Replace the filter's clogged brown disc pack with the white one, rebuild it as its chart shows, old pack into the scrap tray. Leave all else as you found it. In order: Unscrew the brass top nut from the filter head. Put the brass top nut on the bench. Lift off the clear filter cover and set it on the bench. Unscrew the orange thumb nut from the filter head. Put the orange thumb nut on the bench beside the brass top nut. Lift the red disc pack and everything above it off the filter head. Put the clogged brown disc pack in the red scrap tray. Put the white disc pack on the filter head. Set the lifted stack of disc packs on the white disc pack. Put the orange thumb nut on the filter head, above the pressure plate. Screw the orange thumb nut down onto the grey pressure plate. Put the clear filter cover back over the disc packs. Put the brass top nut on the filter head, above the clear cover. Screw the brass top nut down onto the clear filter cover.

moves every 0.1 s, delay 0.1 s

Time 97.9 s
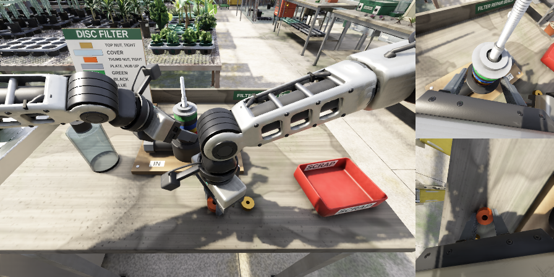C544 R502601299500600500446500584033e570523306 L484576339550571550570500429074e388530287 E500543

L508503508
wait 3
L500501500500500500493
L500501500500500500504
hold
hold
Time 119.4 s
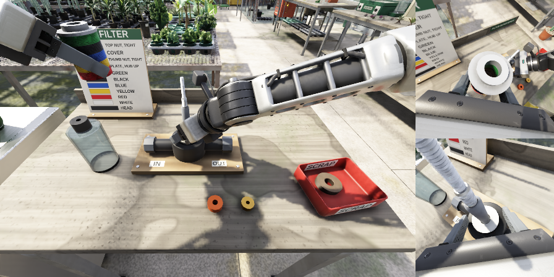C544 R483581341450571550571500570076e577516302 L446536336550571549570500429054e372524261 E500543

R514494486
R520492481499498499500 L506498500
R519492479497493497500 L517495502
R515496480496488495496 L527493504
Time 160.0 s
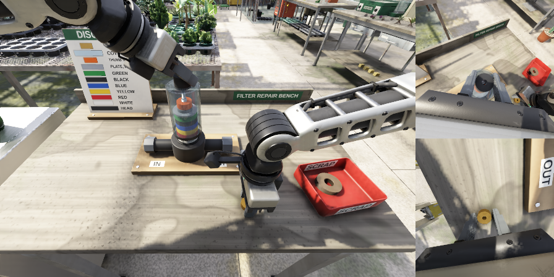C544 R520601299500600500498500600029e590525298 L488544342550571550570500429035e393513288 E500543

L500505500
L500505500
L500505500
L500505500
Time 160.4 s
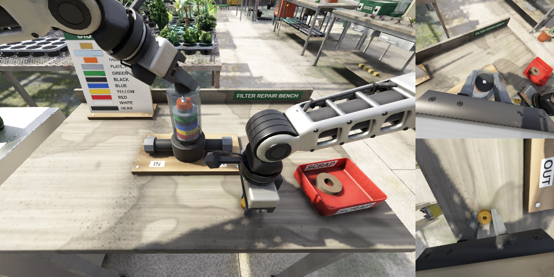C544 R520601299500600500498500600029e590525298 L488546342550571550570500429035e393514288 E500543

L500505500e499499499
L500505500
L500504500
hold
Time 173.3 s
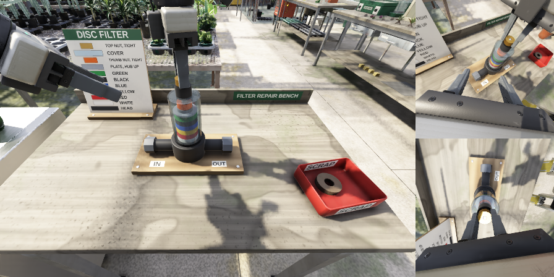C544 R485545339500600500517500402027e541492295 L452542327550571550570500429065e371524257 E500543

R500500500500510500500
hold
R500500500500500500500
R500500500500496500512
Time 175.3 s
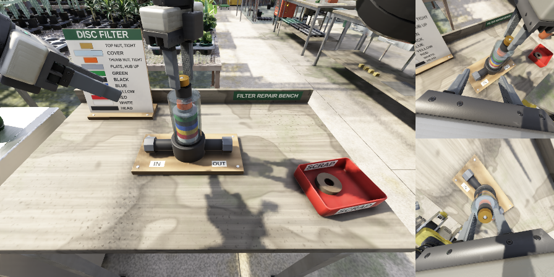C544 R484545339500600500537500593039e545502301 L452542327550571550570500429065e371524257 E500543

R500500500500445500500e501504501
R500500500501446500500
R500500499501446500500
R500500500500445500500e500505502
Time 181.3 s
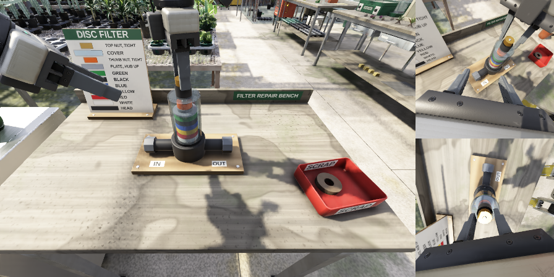C544 R484545339500600500544500410039e542494296 L452542327550571550570500429065e371524257 E500543

R500500500500446500500
R501500500500446500500e502507504
R500500500500445500500
R500500500500445500500
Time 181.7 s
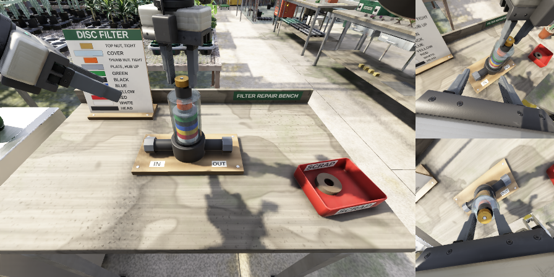C544 R485545339500600500596500472039e544497298 L452542327550571550570500429065e371524257 E500543

R500500500500445500500e501505504
R500500500500445500500
R500500500500445500500
R500500500501446500500e501505502
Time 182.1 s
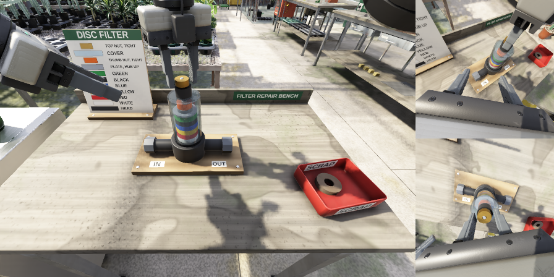C544 R484545339500600500585500553039e544501300 L452542327550571550570500429065e371524257 E500543

R500500500500446500500
R500500500500445500500
R500501500500445500500e501505503
R500500500500445500500
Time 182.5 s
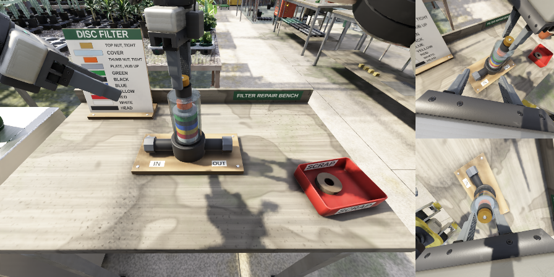C544 R484545339500600500517500598039e545503302 L452541327550571550570500429065e371524257 E500543

R500499500500445500500
R500501500500446500500e501504501
R500501500501446500500
R500499500501445500500
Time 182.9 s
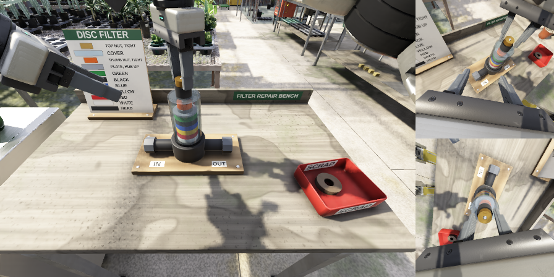C544 R484545339500600500439500579039e545506303 L452542327550571550570500429065e371524257 E500543

R500500500500445500500e500504502
R500501500499445500500
R500500500500445500500
R500500500500445500500e499503501
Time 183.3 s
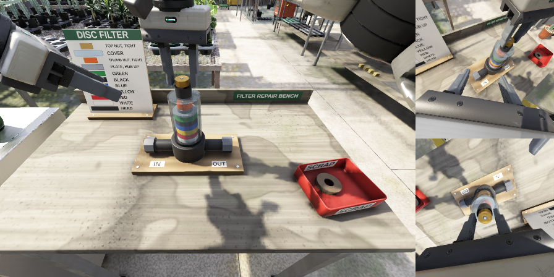C544 R485545339500600500400500507039e545508304 L452542327550571550570500429065e371524257 E500543

R500500500500453500481
R500500500500492500500
R500500500500533500500
R500500500500552500500e501494498
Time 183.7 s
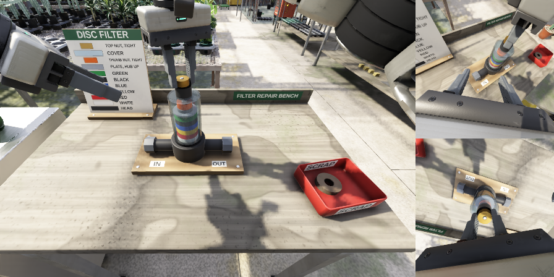C544 R484545339500600500411500455029e545509304 L452542327550571550570500429065e371524257 E500543

R500500500500555500500
R500500500500555500500
R500500500500555500500e500495498
R501500500500555500500
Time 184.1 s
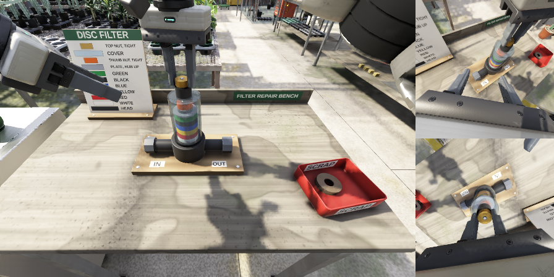C544 R484545339500600500406500534029e545508303 L452542327550571550570500429065e371524257 E500543

R501500500500555500500
R501500500500555500500e500493497
R501500500500555500500
R501500500500555500500
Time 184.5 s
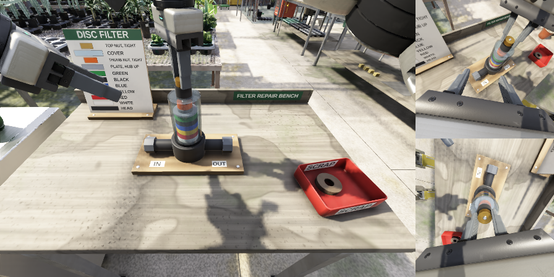C544 R484545339500600500462500593029e545505302 L452542327550571550570500429065e371524257 E500543

R501500500500554500500e499494498
R501500500500554500500
R501500500500555500500e499493497
R501500499500555500500
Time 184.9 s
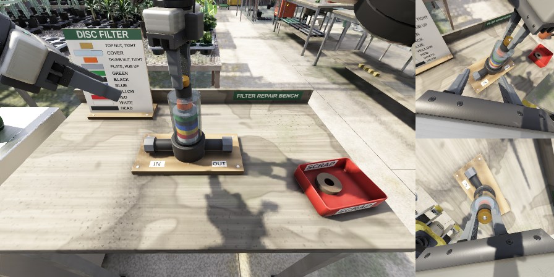C544 R484545340500600500543500590029e545503301 L452542327550571550570500429065e371524257 E500543

R501500499499555500500e499493496
R501500499499555500500
R501500499499555500500
R500500499499555500500e498492496
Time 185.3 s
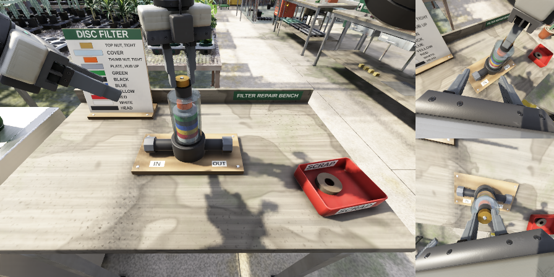C544 R484545340500600500596500528029e544499300 L452542327550571550570500429065e371524257 E500543

R500500499500555500500
R500500499500555500500
R500500499500554500500e497492494
R500500499500554500500
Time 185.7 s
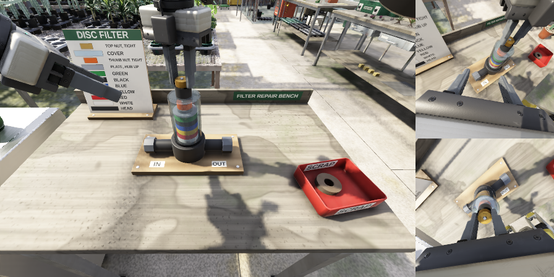C544 R484546340500600500585500447029e544497298 L452542327550571550570500429065e371524257 E500543

R500500499499555500500
R500500499499555500500e496492494
R500500499500551500500
R500500500500532500500
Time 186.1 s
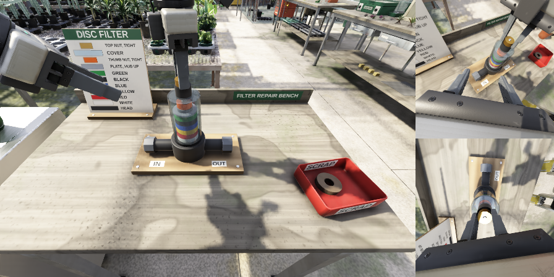C544 R484545339500600500518500402029e542493295 L452542327550571550570500429065e371524257 E500543

hold
hold
hold
R500500500500477500510
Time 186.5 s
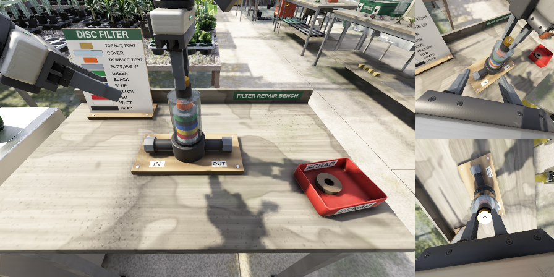C544 R485545339500600500490500401029e541492295 L452542327550571550570500429065e371524257 E500543

R500500500500453500500e503505504
R500500500500446500500
R500500499500446500500
R500500500500445500500e502508505
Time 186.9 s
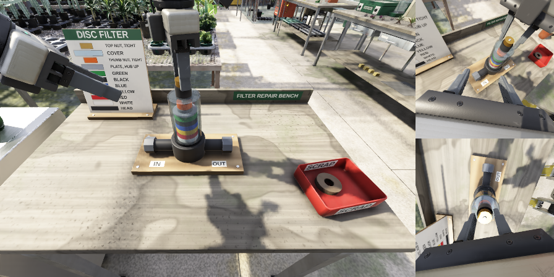C544 R484545339500600500544500410039e543494296 L452542327550571550570500429065e371524257 E500543

R500500500500445500500
R499500500500445500500
R500500500500445500500e501506504
R500500500500445500500
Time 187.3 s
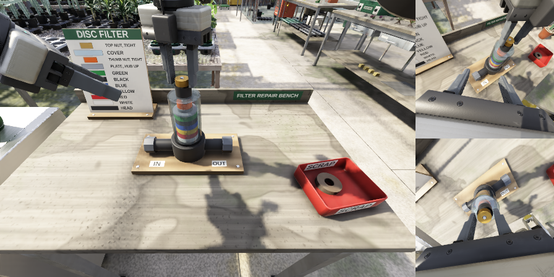C544 R484545339500600500596500472039e544498299 L452541327550571550570500429065e371524257 E500543

R500500500500445500500
R501501500500446500500e501505503
R501500500500446500500
R500499500500445500500
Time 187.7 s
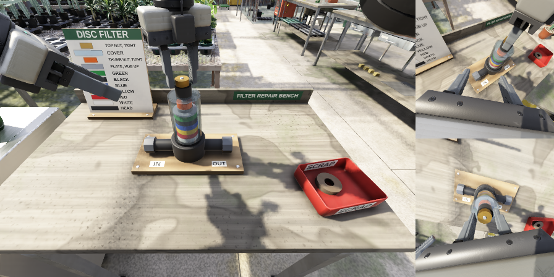C544 R485545339500600500585500553039e544501300 L452542327550571550570500429065e371524257 E500543

R500500501500445500500e501505503
R500501500501445500500
R500500499500445500500
R500500500500446500500e499505502
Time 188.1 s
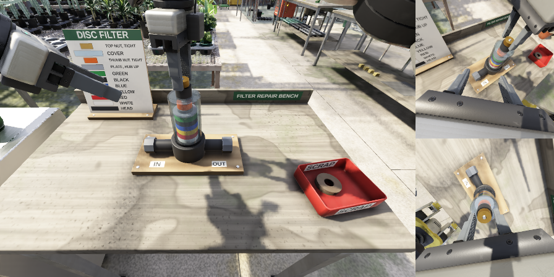C544 R484546339500600500517500599039e545504302 L452542327550571550570500429065e371524257 E500543

R499500501500446500500
R500500500500445500500
R500500500500445500500e501503501
R500500500500445500500
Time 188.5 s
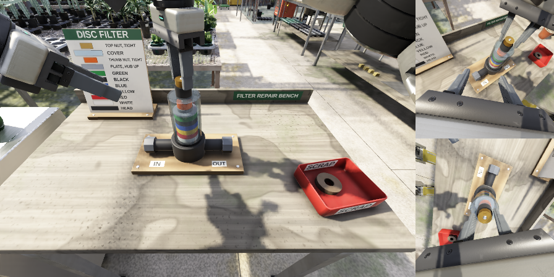C544 R484545339500600500439500579039e545506303 L452542327550571550570500429065e371524257 E500543

R500500500500445500500
R500501500500445500500
R500500500500446500500e501502500
R500500500500446500500
